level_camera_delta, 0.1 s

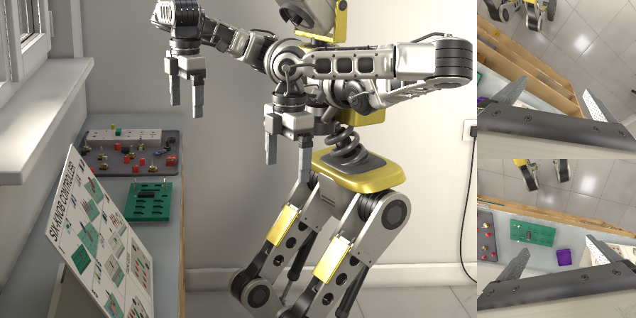R -114 424 1576, 0 100 0, 48 0 -88, 110. L 101 487 1349, 0 100 0, 48 0 -88, 110. Base. Camera 710, 0 33 94, 100 -1 0

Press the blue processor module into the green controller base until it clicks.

R500500500500500500500 L500500500500500500500 B500500457
